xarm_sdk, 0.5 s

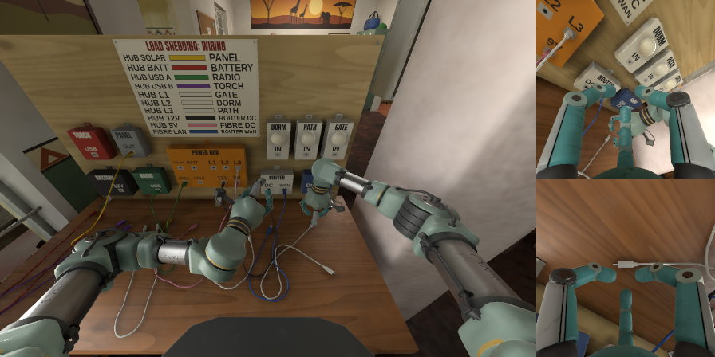R 610 -186 46, 0 0 -100, -27 96 0, 30, tips 0 -23 132, 20 12 133, -20 12 133. L 544 22 259, 95 -30 0, -5 -17 98, 32, tips 0 24 146, 21 -12 146, -21 -12 147. Base. Head 0 36. Camera 114 0 610, 81 0 -59, 0 -100 0
right.set_servo_cartesian([610.2, -185.7, 46.1, -179.9, 0.1, -164.1])
right.set_gripper_position(181)
right.move_thumb(0.0, -22.9, 132.2)
right.move_index(20.2, 11.6, 132.8)
right.move_middle(-19.8, 12.0, 132.6)
left.set_servo_cartesian([543.6, 22.3, 258.8, 90.2, -10.0, 72.5])
left.set_gripper_position(192)
left.move_thumb(0.0, 23.8, 146.2)
left.move_index(20.9, -12.3, 146.3)
left.move_middle(-20.9, -12.2, 146.6)
base.move(0.0, 0.0, 0.0)
head.move(0.1, 36.0)

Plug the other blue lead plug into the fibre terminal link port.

right.set_servo_cartesian([608.9, -194.5, -3.0, -179.8, 0.3, -162.9])
right.move_thumb(0.0, -23.7, 132.7)
right.move_index(20.3, 11.7, 133.0)
right.move_middle(-20.3, 11.2, 132.7)
left.set_servo_cartesian([543.9, 22.3, 258.7, 90.2, -10.0, 72.5])
left.set_gripper_position(194)
left.move_thumb(0.0, 24.3, 146.0)
left.move_index(20.7, -12.3, 146.3)
left.move_middle(-20.9, -12.3, 146.5)
base.move(-0.1, 0.0, 0.0)
